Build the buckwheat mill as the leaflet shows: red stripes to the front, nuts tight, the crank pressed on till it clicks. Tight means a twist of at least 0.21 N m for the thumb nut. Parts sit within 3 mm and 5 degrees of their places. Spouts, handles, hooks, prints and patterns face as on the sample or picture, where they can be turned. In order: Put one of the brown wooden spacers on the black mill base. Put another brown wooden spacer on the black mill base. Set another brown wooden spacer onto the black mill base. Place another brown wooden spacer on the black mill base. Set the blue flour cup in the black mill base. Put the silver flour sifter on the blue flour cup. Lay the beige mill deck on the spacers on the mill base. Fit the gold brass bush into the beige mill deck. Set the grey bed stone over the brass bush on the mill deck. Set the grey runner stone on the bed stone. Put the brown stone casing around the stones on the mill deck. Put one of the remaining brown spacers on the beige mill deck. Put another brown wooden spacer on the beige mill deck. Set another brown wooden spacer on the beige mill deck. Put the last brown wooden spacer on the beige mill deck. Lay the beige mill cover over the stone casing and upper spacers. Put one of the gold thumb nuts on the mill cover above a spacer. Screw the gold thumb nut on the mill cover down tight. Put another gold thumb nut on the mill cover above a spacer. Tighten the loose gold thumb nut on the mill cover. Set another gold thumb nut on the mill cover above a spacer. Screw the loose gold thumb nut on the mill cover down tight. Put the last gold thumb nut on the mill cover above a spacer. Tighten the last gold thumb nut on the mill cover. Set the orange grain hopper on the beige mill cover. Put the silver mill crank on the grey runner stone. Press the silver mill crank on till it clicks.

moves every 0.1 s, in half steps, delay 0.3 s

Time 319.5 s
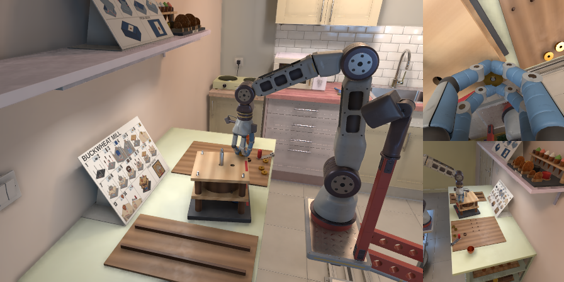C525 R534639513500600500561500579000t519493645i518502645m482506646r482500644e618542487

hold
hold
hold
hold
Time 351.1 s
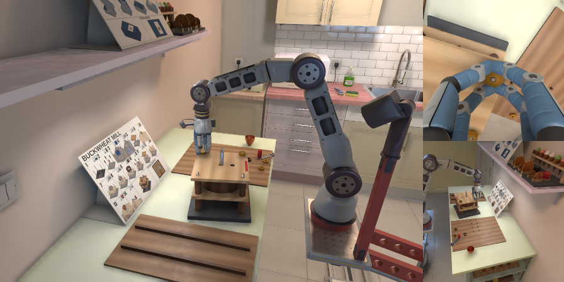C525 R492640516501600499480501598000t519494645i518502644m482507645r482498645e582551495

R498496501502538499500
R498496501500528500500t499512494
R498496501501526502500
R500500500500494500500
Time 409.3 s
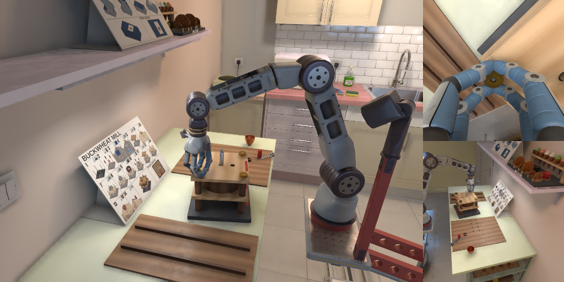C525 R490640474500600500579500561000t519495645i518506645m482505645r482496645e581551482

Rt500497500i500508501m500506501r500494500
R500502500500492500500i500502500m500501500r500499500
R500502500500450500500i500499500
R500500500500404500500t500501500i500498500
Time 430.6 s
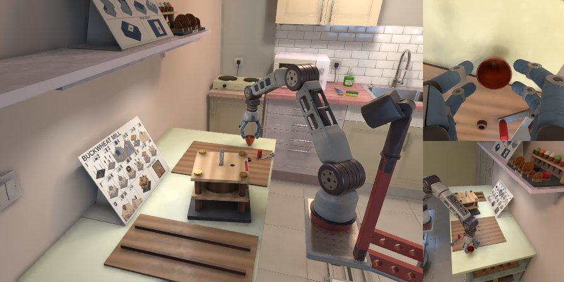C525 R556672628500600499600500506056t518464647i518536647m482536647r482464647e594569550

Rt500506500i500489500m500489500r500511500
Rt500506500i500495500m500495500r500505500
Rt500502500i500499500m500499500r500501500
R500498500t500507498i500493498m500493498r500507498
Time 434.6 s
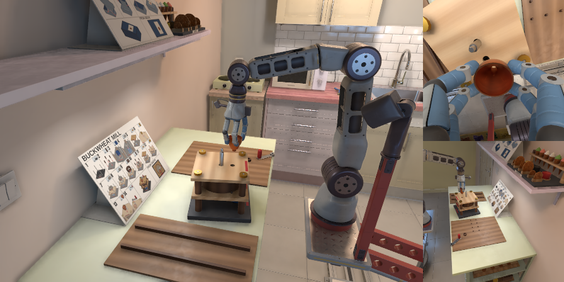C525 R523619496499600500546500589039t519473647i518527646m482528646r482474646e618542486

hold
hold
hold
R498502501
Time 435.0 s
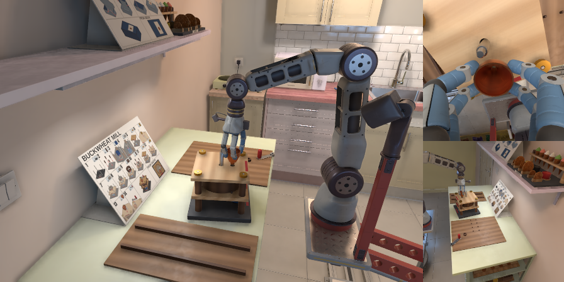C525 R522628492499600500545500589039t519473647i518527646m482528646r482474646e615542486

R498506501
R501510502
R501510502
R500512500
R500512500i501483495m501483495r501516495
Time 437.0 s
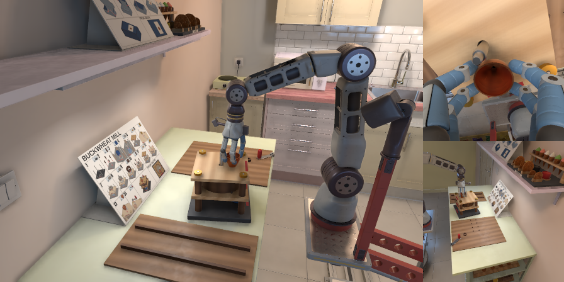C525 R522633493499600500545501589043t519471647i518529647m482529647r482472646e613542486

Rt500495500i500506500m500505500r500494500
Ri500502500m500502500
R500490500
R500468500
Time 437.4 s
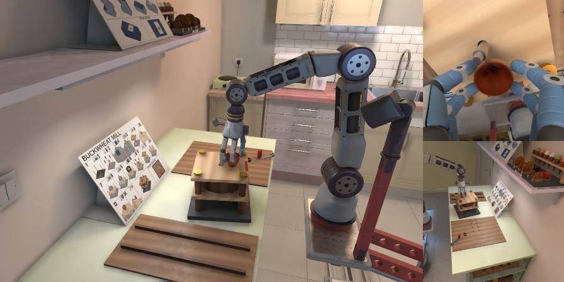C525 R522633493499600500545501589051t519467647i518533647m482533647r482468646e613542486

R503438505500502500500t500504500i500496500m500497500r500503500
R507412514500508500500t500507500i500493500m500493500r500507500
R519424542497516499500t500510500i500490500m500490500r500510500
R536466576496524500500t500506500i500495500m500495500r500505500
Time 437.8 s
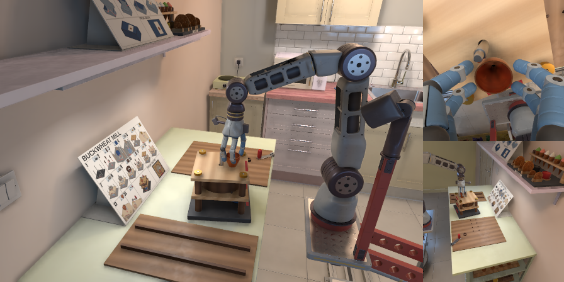C525 R522630493499600500545501589056t519465647i518536647m482535647r482465646e614542486

R547512601495532498500t500505500i500494500m500495500r500505500
R552538606497536499500t500503499i500496499m500497499
R551554604496538497500t500507498i500491498m500491498r500509498
R553558603496540497500t499500500i500499500m500498500r500502500
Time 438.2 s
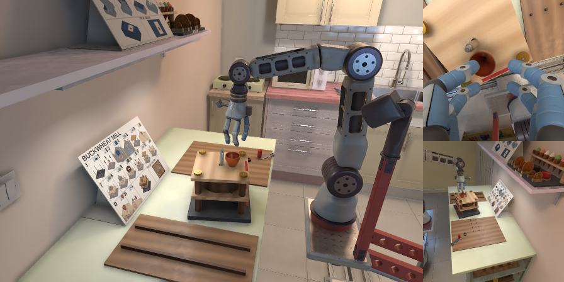C525 R526617501499600498554502584038t519474647i518528647m482527647r482473646e619542486

R550560602496542497500t500498501
R549558601496544497500t500497501
R547560601496544497500
R548562603496544495500
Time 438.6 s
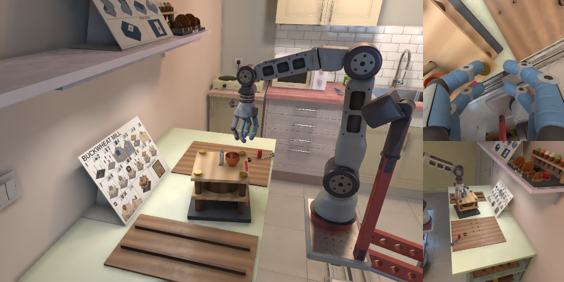C525 R536626522499600494574504567027t519479646i518521646m482522646r482479645e621542487

R549564601496542495500
R548564599496542495500
R548564599497540495500
R547566600497538495500
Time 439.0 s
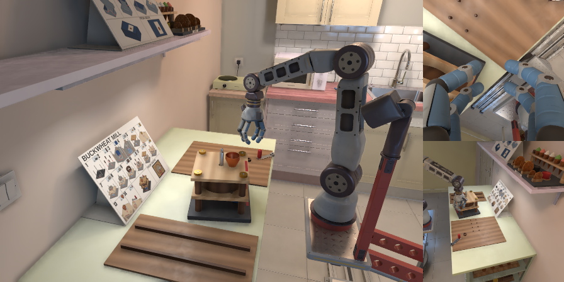C525 R546639543499600491591505540032t519476647i518524647m482523646r482477646e616542493

R545566596497534495500
R543566592498530496500
R535562574498522496500
R526554550499514498500
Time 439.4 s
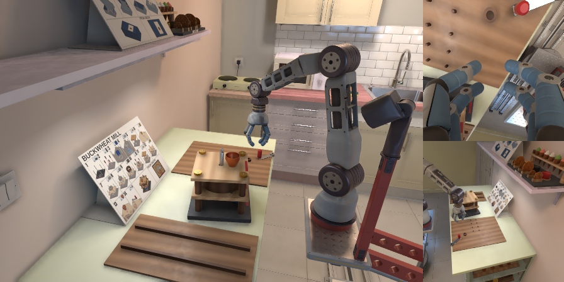C525 R556652564499599487599502513032t519476647i518524647m482523646r482477646e609545506

R513538527
R505518511502502499500
hold
hold
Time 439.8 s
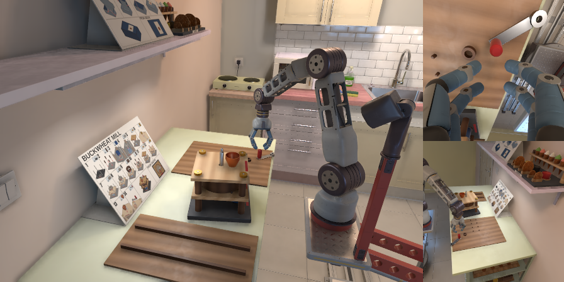C525 R564664579499599485600500496032t519476647i518524647m482523646r482477646e605550520

R500508500
R500518500
R499530498
R501538497
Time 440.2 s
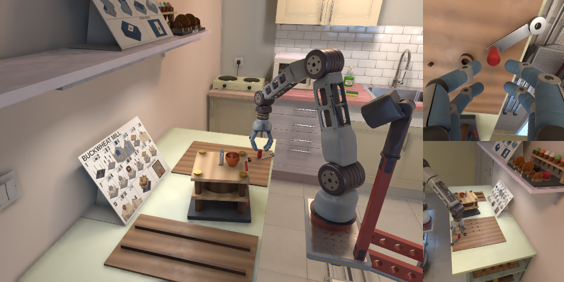C525 R564667580499599486600500495032t519476647i518524647m482523646r482477646e604550522

R500536500
R500526500t500502500i500498500m500499500r500501500
R500514500t500505500i500495500m500495500r500504500
Rt500505500
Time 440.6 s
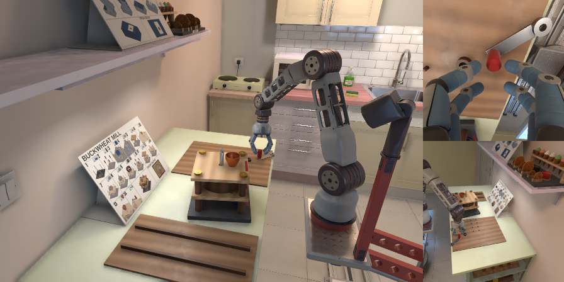C525 R564672580499599486600500495032t519476647i518524647m482523646r482477646e603552524

R500502500t500505500i500495500m500495500r500504500
Rt500505500i500495500m500495500r500504500
Rt500505500i500495500m500495500r500504500
Rt500501500i500500499m500495500r500504500
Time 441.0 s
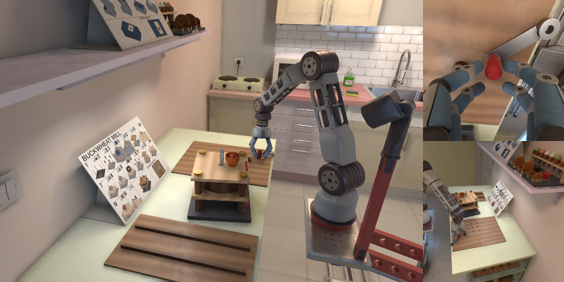C525 R564676580499599486600500495024t519480647i518520647m482520646r482479646e602553526

Rt500500499i500500499m500495500r500504500
Rm500495500r500504500
R500498500m500495500r500504500
Ri500500501m500495500r500504500
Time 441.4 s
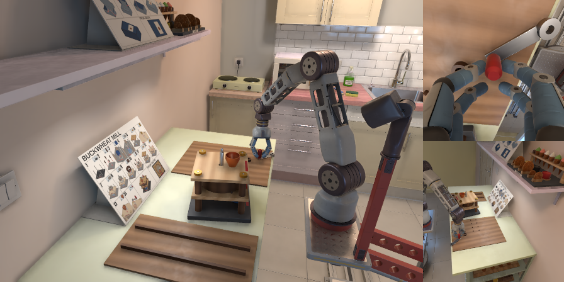C525 R564676580499599486600500495019t519483647i518518647m482515646r482484646e602553526

Rm500495500r500504500
Rm500495500r500504500
Ri500499499r500504500
Rr500505500
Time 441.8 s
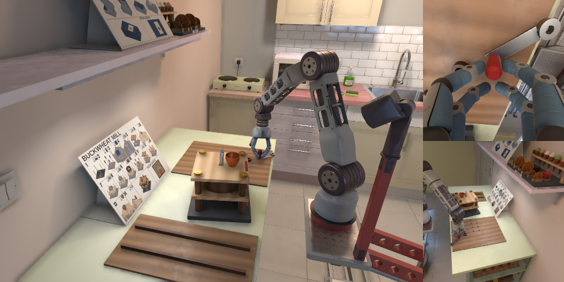C525 R564676580499599486600500495021t519483646i518519647m482509647r482488646e602553526

Ri500496499m500498499r500501499
Rt500514494i500478491m500479488r500519489
Rt500526486i500461478m500463473r500535475
Rt500534479i500453467m500456461r500544464
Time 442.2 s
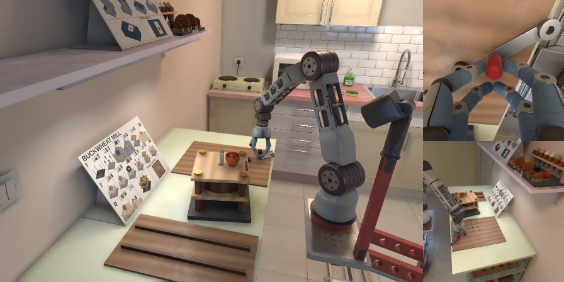C525 R564676580499599486600500495021t519483646i518519647m482506647r482492647e602553526

Rm500457462
Ri500455468
Rt500532481
hold
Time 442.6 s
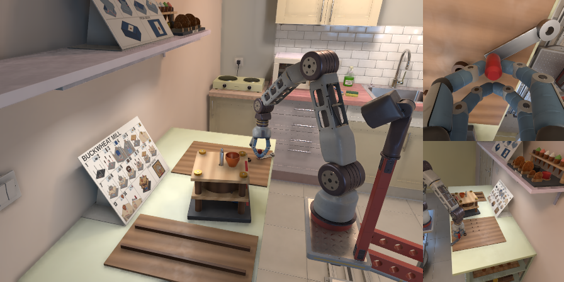C525 R564676580499599486600500495015t519485645i518516646m482503645r482494645e602553526

hold
R500486500
R500474500
R500478500
R500490500
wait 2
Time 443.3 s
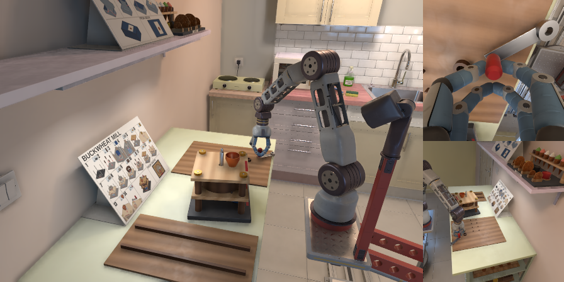C525 R564673580499599486600500495015t519485645i518516646m482503645r482494645e602552525

R500472500
R501442497500496500500
R503424488500478500500
R503428474500460500500
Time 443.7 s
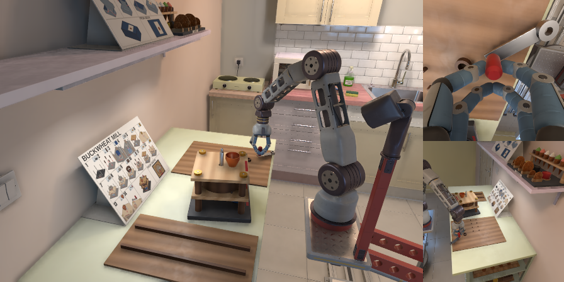C525 R564672580499599486600500495015t519485645i518516646m482503645r482494645e603552524

R502434462500450500500
R499444456499448498500
R496456453499448498500
R494462454500446500500
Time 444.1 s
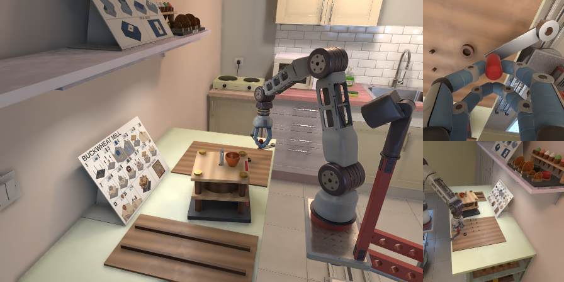C525 R565659578501599486600500509015t519485645i518516646m482503645r482494645e606548517

R494468454500448500500
R495472456500448500500
R496476458500448500500
R496478462500448500500
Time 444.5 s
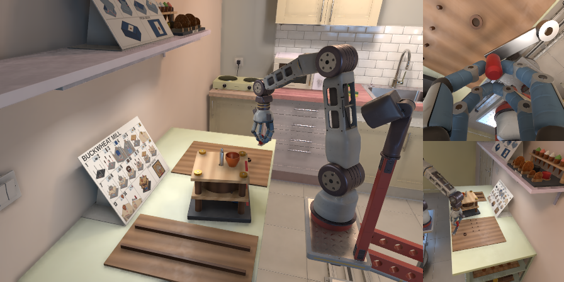C525 R564649568506599487589500545015t519485645i518516646m482503645r482494645e610545507

R497480466500448500500
R497480466500448500500
R497482470500448500500
R496482473500448500500
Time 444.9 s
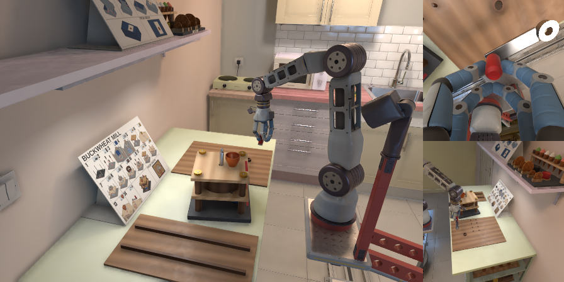C525 R564644560510599491567500574015t519485645i518516646m482503645r482494645e613543499

R495482476500448500500
R496480478500448500500
R495482480500448500500
R494482483500448500500
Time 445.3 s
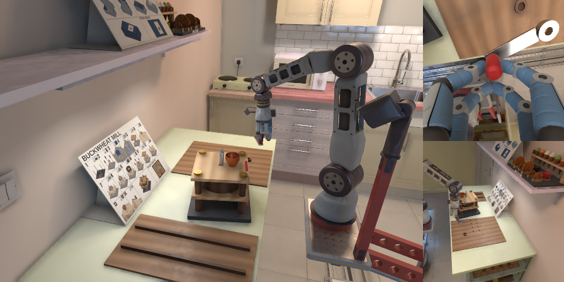C525 R563641554513599495535500594015t519485645i518516646m482503645r482494645e617542494

R492482484500448500500
R491482486500448500500
R490482487500448500500
R486482489500448500500
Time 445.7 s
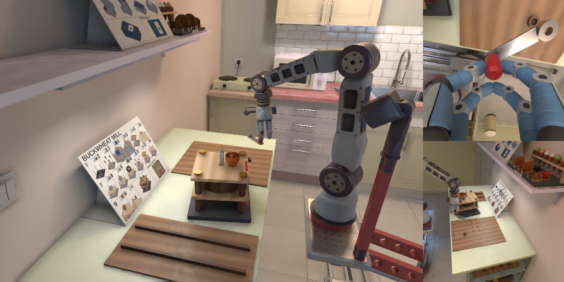C525 R562637550514599500498500600015t519485645i518516646m482503645r482494645e620542490

R484482490500448500500
R484482490500448500500
R482482491498448501500
R479482492499448503500
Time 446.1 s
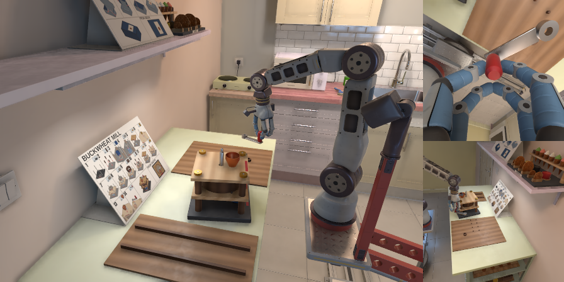C525 R560633547513599506462500592015t519485645i518516646m482503645r482494645e623542487

R477482493501448502500
R473482490500448500500
R472482491500448500500i500454467
R469482490500448500500
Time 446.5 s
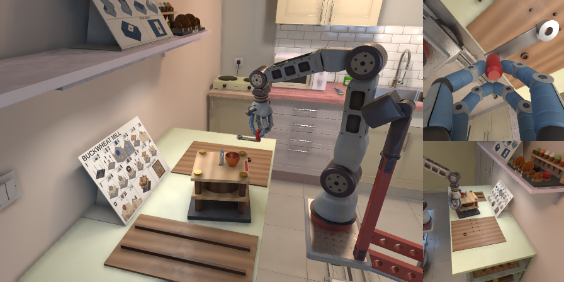C525 R556630545510599509431500572015t519485645i518516646m482503645r482494645e624541486

R466480489501448502500
R464482488500448500500
R462482485498448501500
R459482484498448501500
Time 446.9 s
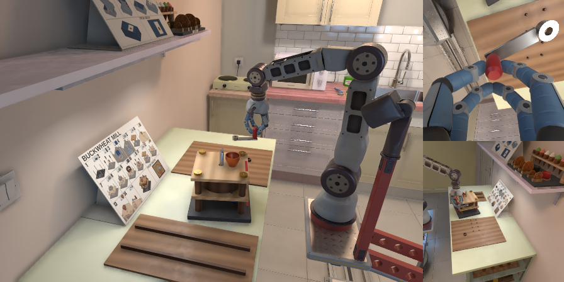C525 R550626543506599513409500542015t519485645i518516646m482503645r482494645e625541486

R458480482501448502500
R456480481501446502500
R453478476500446500500
R451480475498448501500
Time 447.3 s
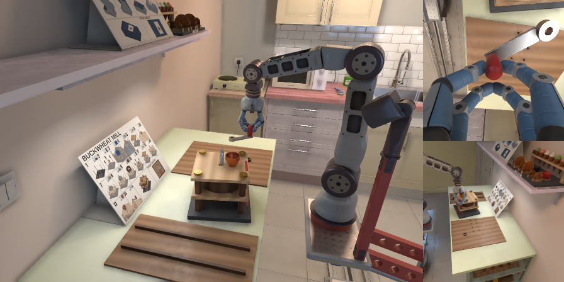C525 R542622541500599513400500506015t519485645i518516646m482503645r482494645e623542486

R449478471498448501500
R448478469500448500500
R445476462500448500500
R441476459500448500500
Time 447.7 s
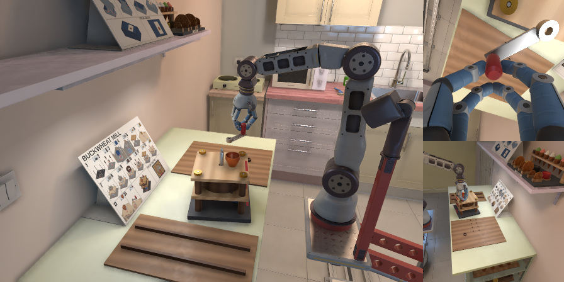C525 R533618536495599513405499468015t519485645i518516646m482503645r482494645e621542487

R439478454498448501500
R439480449498450501500
R447490452498460501500
R459502460501472502500
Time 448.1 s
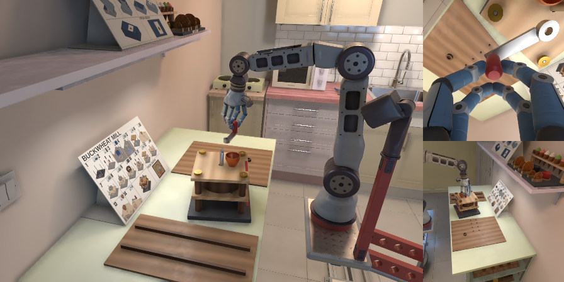C525 R521614528491599510423500436015t519485645i518516646m482503645r482494645e615542489

R478506477501486502500
R491502491
hold
R500500500497500499500
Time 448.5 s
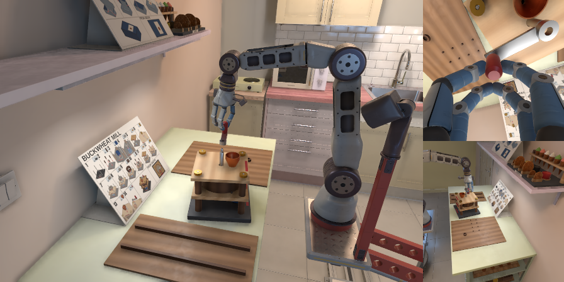C525 R510612519488599507445499417015t519485645i518516646m482503645r482494645e609543489

hold
hold
R502500499500500500500
R500504500
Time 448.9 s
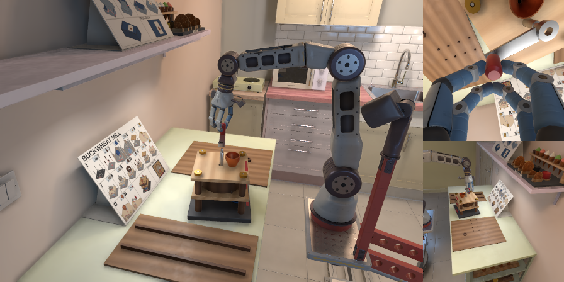C525 R509612517488599507446499416015t519485645i518516646m482503645r482494645e609543489

R500508500
R500510500
R502510499
R502510499
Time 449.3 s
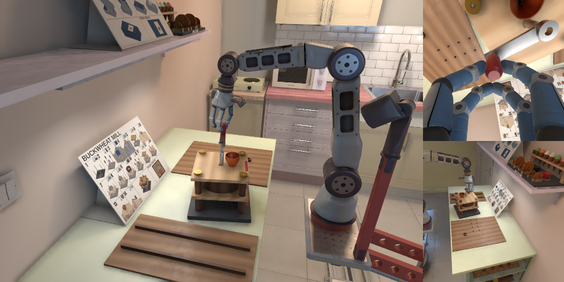C525 R509612517488599506447499415015t519485645i518516646m482503645r482494645e608543489

R502510499
R500508500
R500508500
R500508500
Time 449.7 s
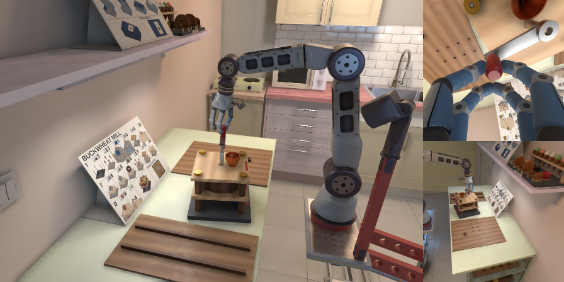C525 R509615517488599506447499415015t519485645i518516646m482503645r482494645e608543489

R500510500
R500510500
R500508500
R500504500
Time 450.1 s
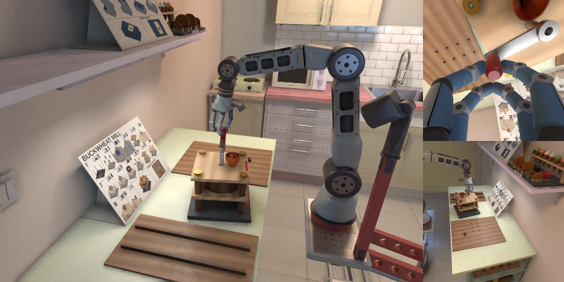C525 R509617517488599506447499415015t519485645i518516646m482503645r482494645e608543490

hold
hold
R500502500t500524487i501463477m500465474r500534476
Rt500509497i500486495m500486494r500513494
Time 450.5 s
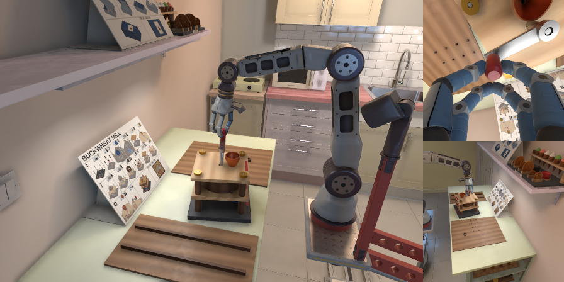C525 R509618517488599506447499415015t519485645i518516646m482503645r482494645e608543490

Rt500499500i500500501m500499500r500501500
Ri500501500m500500499r500499500
Rt500500499m500500499
R500498500t500500499i500500499m500500499r500500499
Rt500498499i500502499m500502499r500499499
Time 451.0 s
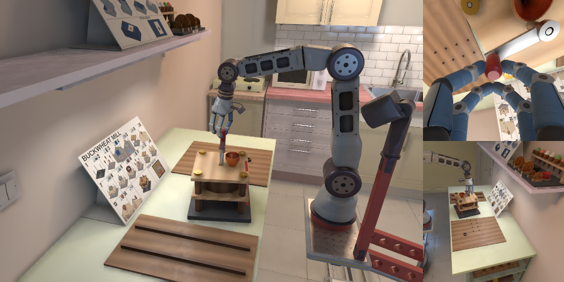C525 R509619517488599506447499415017t519484646i518517647m482504647r482493646e608543490

Rt500493500i500506500m500508500r500492500
Rt500491501i500508500m500513501r500487501
Rt500494501i500505500m500515501r500488501
R500498500t500498501i500501500r500492500
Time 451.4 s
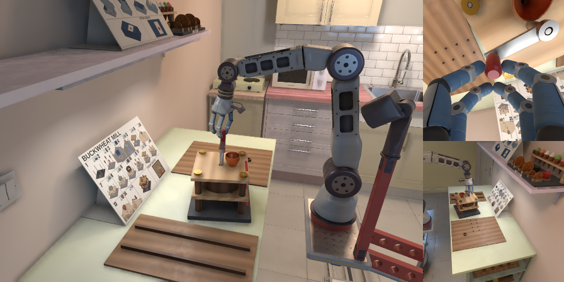C525 R509618517488599506447499415022t519481645i518519646m482507646r482491645e608543490

R500488500t500501501m500506500r500496500
R500474500t500500501m500497500r500501501
R500458500500498500500t500503500i500496500m500495500r500506500
R503446496501496497500t500506500i500493500m500495500r500510500
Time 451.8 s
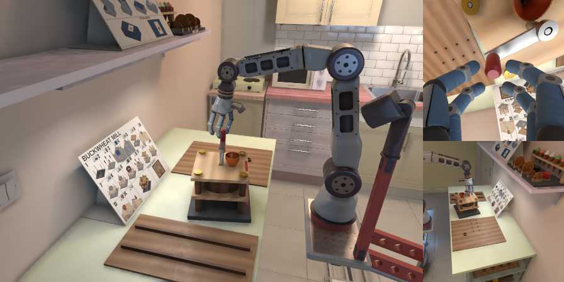C525 R509618517488599506447499415035t519474646i518525646m482521647r482478646e608543490

R508444479499484494500t500510500i500490500m500495500r500505500
R510454456499472487500t500511500i500491500m500495500r500505500
R516488435497460484500t500505500i500496500m500495500r500503500
R520528424496456482500t500502500m500499500r500501500
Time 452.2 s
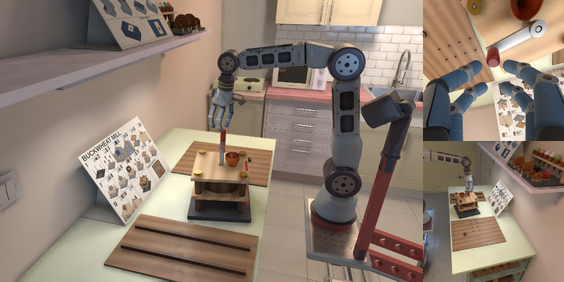C525 R510609517489599506448500414025t519479647i518520646m482517647r482484646e609543489

R521552422494456483500t500506497i500491496m500490496r500510496
R519558427493460486500t500502500i500499500m500499500r500501500
R515556447493470490500t500503499i500497499m500496499r500504499
R510548469497482493500t500508497i500490496m500489495r500511495
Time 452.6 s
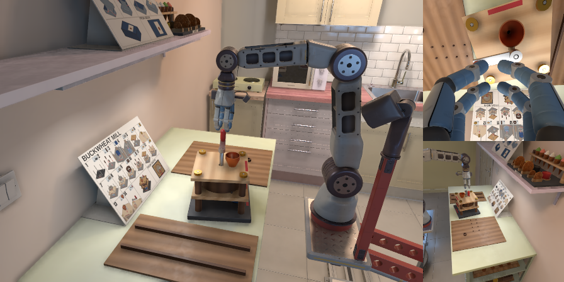C525 R514609503499600503474502403012t519486647i518514646m482513647r482487646e608543488

R503530488t500499501i500501501m500501501r500499501
Rm500505502r500495502
Ri500505503
hold
